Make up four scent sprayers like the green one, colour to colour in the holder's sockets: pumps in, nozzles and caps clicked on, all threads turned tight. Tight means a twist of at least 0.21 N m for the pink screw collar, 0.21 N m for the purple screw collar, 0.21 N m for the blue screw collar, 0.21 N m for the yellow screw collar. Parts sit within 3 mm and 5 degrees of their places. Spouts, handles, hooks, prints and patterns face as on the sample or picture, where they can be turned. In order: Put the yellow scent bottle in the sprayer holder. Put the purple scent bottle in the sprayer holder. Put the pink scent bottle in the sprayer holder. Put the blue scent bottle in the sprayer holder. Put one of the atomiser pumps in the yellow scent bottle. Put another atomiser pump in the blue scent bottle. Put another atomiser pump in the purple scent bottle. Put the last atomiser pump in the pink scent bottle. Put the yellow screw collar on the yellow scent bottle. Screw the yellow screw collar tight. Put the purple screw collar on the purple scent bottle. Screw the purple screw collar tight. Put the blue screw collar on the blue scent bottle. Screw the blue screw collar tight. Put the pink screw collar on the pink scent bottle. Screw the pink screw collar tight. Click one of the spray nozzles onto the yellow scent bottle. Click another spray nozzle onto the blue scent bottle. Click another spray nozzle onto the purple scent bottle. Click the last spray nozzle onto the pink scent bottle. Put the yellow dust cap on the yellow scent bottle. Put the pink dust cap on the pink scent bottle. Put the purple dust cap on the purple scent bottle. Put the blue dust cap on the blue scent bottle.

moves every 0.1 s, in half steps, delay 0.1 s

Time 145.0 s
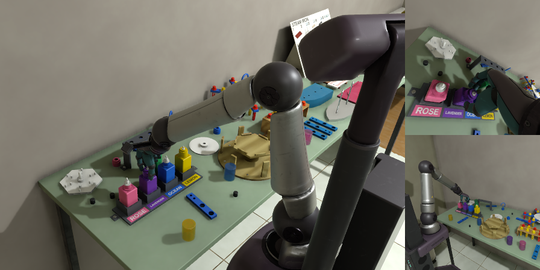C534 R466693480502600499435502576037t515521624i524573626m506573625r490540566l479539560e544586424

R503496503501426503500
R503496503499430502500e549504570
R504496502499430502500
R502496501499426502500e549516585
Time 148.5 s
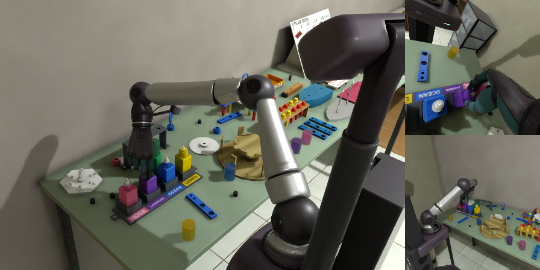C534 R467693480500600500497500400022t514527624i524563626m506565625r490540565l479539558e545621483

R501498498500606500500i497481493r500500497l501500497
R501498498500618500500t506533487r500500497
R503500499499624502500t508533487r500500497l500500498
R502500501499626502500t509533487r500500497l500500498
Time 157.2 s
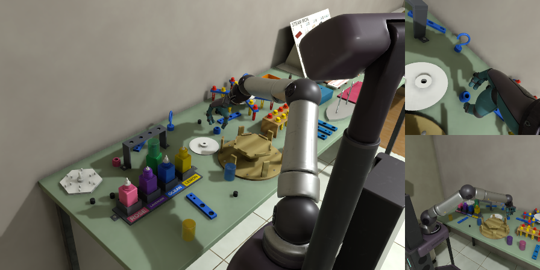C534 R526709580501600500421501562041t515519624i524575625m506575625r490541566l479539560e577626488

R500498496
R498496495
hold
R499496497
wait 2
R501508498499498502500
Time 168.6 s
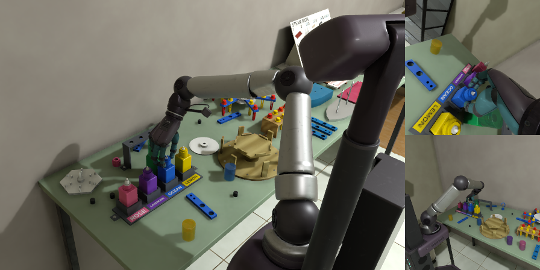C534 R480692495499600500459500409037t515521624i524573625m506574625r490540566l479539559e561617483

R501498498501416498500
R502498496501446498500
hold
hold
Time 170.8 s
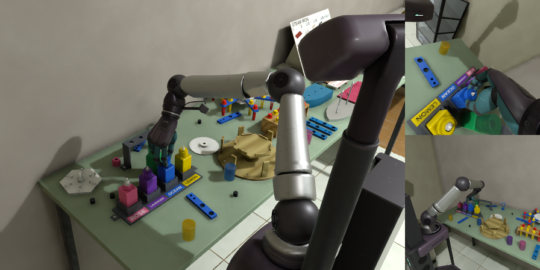C534 R480692495501600500437500423023t514527624i524564625m507565625r490540561l479540555e566611478

R503500499501622503500t503517495m499492497r500500497l500500498
R503500499501622503500l500500498
R503500499501622503500i498491497r500501497l500500498
R503500499500620500500l500501498
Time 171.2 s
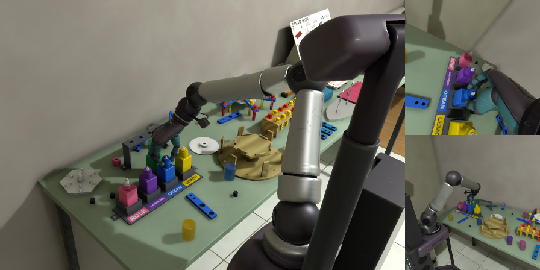C534 R480692495500600500404500471022t515528624i524564625m506565625r491540559l479540553e571598462

R503500499500606500500
R503500499502584501500
R503498499502554501500r499501499l500501499
hold
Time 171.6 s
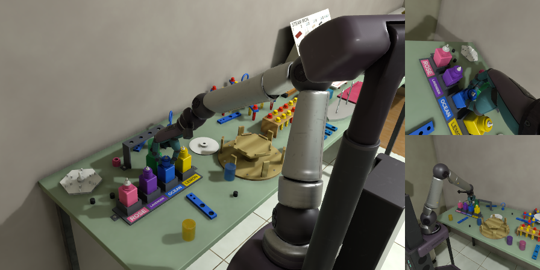C534 R480693495500600499404500528022t515527624i524564625m506565625r491541557l479541551e565590446

hold
Rm500493498r500502500
hold
hold
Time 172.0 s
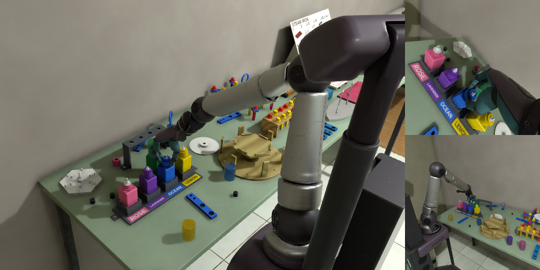C534 R480692495500600500406500535022t515527624i524564625m506565625r490543556l478542551e564589445

R501498498500498500500t502508498i499496499m500496499r500500499
R501498498500496500500t500499500i500499500m500500499r500499500
Rt500498500i500502500m500502500
R501498498500496500500t500496500i500504500m500504500
R503498499500488500500t500495500i500508500m500507500r500499502l500499501
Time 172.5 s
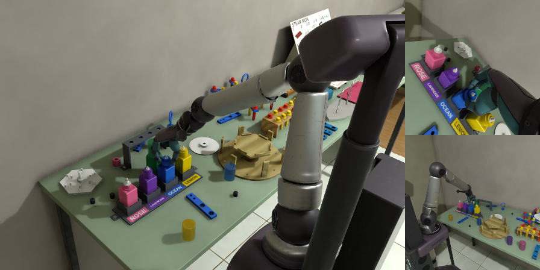C534 R480692495500600500406500533026t515525624i524566625m506566625r490542556l478542550e564589445

R503498499500474500500r500499504l500499503
R503500499500448500500t500498500l501498506
R503500499500422500500r500499507l500500504
R502498501499400502500r500499505l500499503
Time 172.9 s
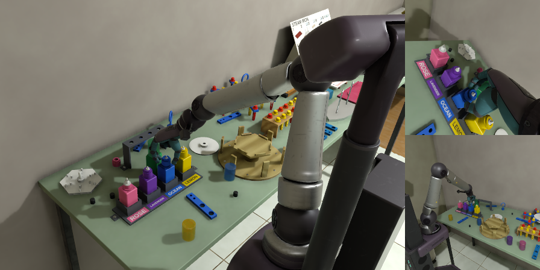C534 R480692494501600500401501516037t514521624i524573625m506573625r490541560l479540555e568593453

R502498501499388502500r500499505l500500502
R502498501499382502500
R504498502499378502500l500500502
R503498499499378502500
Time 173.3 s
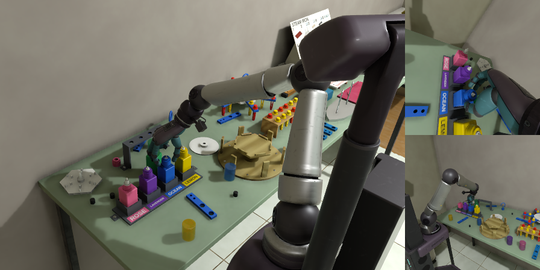C534 R480692495500600500410500456037t514521624i524573625m506573625r490540566l478540557e570605471

R504500500500378500500l500500502
R503500499500378500500
R503500499498382499500l501499501
R501500498499396497500
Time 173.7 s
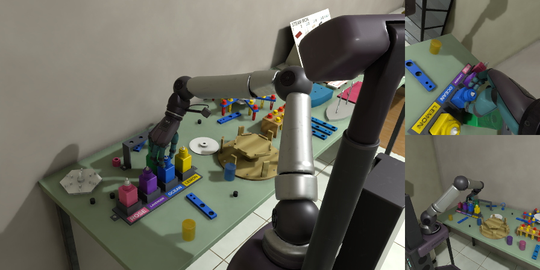C534 R480692495499600500466500406037t514521624i524573625m506573625r490540566l478539559e561618483

R501498498499416497500
R502498496501446498500
hold
hold
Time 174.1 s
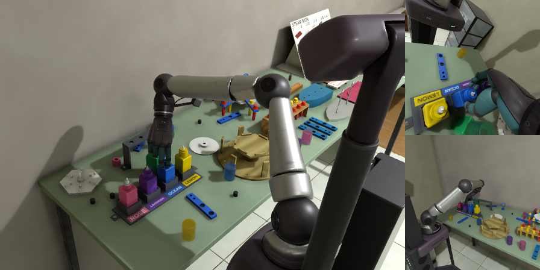C534 R480692495500600500503500400037t514521624i524573625m506573625r490540566l479539559e553623485

hold
hold
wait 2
R501498498500502500500t501504500i500495500m501496500
R500498500500504500500
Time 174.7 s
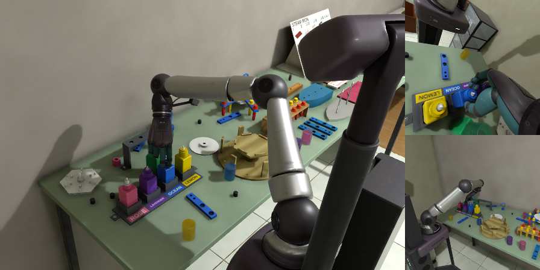C534 R480692495500600500504500400037t514521624i524573625m506573625r490540566l479539559e552623485

Rt500504500i500495500
Rt500503500i500495500m500496500
Rt500503500i500495500m500496500
R501500498500502500500t500503500i500495500m500496500
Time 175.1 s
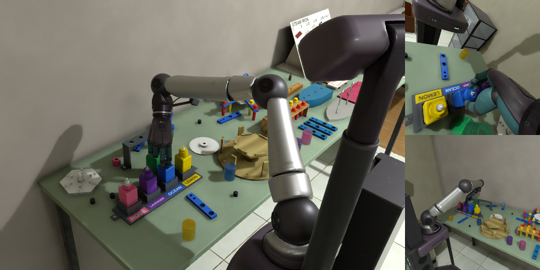C534 R480692495500600500503500400027t515525624i524567625m507568625r490540566l479539559e552623485

R501500498500512500500t500499500i499500500m500496500
R503500499500526500500t500503499i499498499m500499500
R503500499500552500500t501510498i499495499m499497499r500501498l500501498
R503500499500578500500t502517496i499492498m499495498r500500497
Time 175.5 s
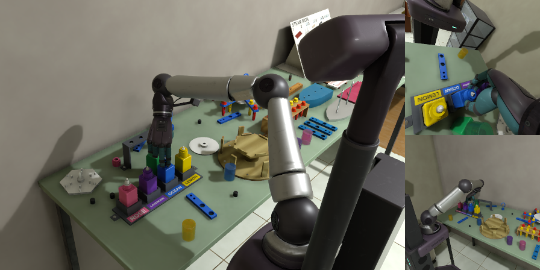C534 R480692495501600500490500400025t514525624i524565625m507566625r490540566l479539559e555621485

R503498499500600500500t502518496i499492498m499493497l501500497
R501498498499612502500i499491497m500492497r500500497l501500497
R501498498499620502500t503516496i499490497r500500497
R501500498502622501500l500500498
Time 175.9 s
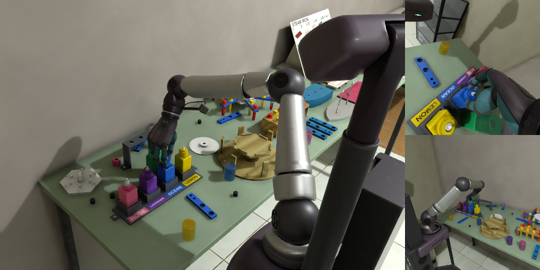C534 R480692495501600500444500417022t513527624i524564625m506565625r491540562l479539556e566612478

R501500498502622501500r500500497l500500498
R503500499502622501500
R503500499501622503500t505517495r499500497l500501498
R503500499501620503500
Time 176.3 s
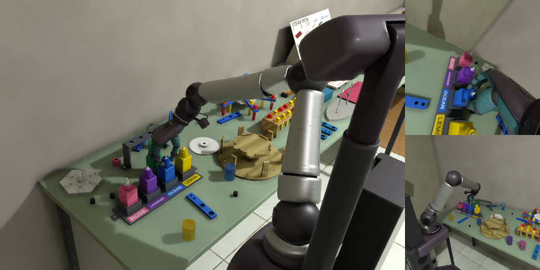C534 R480693495501600500402501480022t513527624i525564625m506565625r491540559l479540553e571598462

R503500499502606501500
R503500499502584501500r500501499l500501499
R501498498502554501500
hold
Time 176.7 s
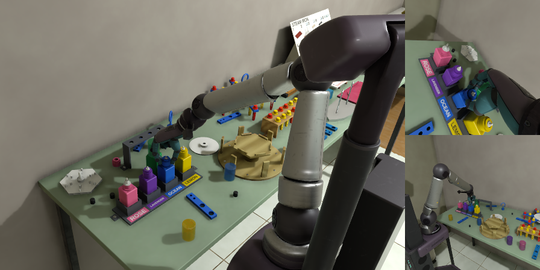C534 R480693495500600500404500528022t514527624i525564625m506565625r490540557l478541552e564590446

R501498498500510500500r500501499l500501499
hold
hold
Ri497491497r500502499
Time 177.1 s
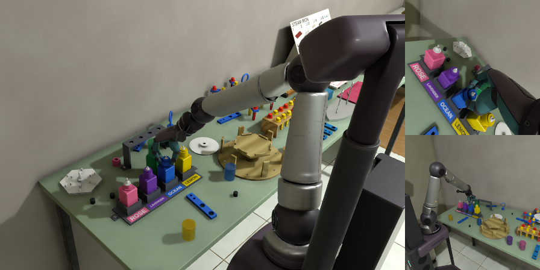C534 R480693495500600500406500535022t514527624i525564625m506565625r490541557l478542551e563589445

R503498499500498500500t502508498i499495499m500496499r500501500
R501498498500496500500t499500500i501500500m500499500r500499500
Rt500498500i501502500m500502500
Rt500496500i500504500m500504500r500499500
